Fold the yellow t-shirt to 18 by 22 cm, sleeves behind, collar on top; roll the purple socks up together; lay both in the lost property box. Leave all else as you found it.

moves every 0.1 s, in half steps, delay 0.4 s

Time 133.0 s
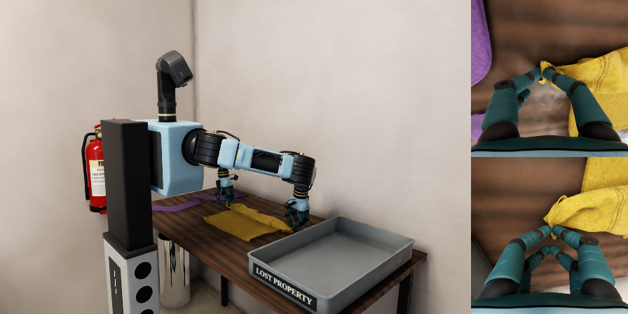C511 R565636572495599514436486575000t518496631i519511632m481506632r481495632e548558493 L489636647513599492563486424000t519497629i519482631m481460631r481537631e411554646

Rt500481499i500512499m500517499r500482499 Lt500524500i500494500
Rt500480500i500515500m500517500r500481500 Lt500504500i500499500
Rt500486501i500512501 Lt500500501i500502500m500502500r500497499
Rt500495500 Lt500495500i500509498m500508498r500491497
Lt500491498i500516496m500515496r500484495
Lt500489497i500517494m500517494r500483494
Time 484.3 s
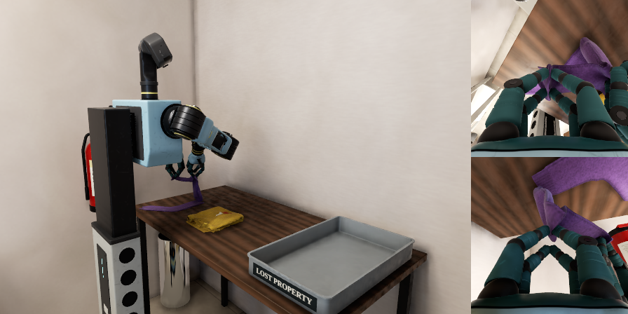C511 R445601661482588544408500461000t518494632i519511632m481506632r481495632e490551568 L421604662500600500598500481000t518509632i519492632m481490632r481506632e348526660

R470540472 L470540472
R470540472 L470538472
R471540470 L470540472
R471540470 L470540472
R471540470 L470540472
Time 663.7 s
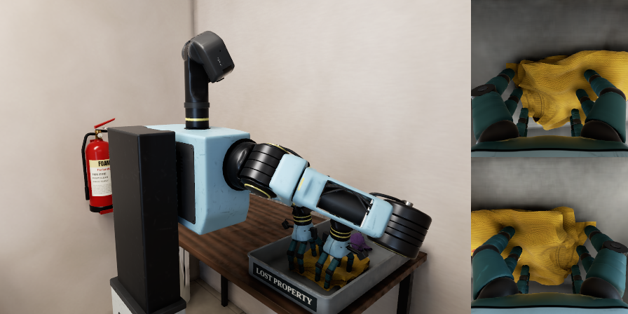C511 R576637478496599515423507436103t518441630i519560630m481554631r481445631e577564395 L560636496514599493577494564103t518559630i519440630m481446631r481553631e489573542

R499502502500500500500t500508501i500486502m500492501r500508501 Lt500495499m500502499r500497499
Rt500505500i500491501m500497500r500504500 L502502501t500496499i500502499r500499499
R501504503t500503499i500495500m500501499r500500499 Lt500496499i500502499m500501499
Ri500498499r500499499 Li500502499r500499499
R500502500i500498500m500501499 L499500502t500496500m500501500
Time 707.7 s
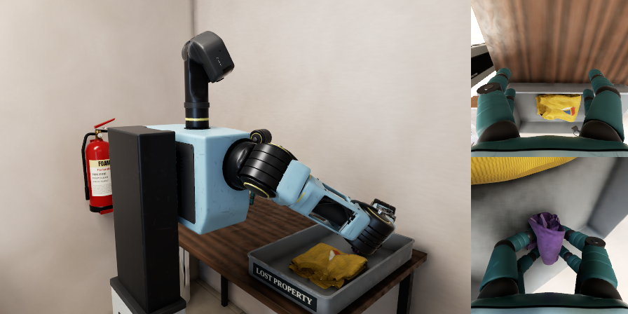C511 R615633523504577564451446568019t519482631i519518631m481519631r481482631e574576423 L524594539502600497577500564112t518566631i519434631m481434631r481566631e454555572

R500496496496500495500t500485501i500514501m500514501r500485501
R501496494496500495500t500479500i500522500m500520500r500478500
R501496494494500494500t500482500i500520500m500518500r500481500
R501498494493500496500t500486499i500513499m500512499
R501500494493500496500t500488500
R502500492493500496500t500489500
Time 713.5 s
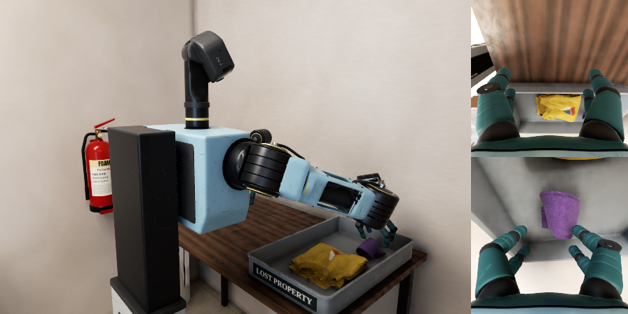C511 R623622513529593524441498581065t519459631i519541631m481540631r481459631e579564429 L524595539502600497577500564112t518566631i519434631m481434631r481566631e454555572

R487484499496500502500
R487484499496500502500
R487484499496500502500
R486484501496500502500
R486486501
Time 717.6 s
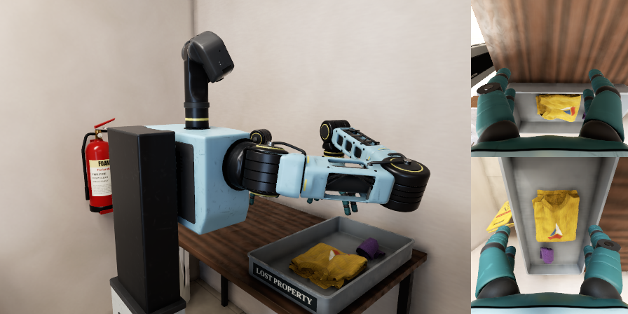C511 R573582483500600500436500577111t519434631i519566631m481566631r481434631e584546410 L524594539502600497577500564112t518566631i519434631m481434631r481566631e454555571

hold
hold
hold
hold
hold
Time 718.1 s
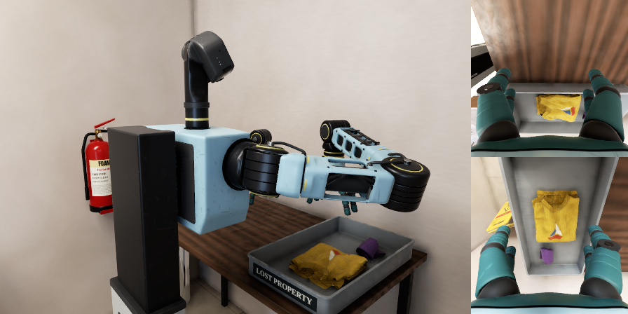C511 R573582483500600500436500577111t519434631i519566631m481566631r481434631e584546410 L524595539502600497577500564112t518566631i519434631m481434631r481566631e454555572

hold
hold
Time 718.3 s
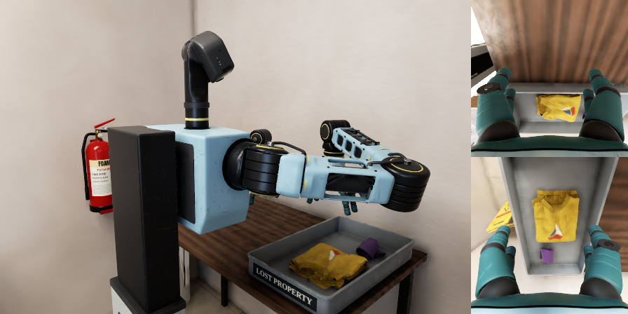C511 R573582483500600500436500577111t519434631i519566631m481566631r481434631e584546410 L524595539502600497577500564112t518566631i519434631m481434631r481566631e454555572

hold
hold
hold
hold
hold
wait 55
done
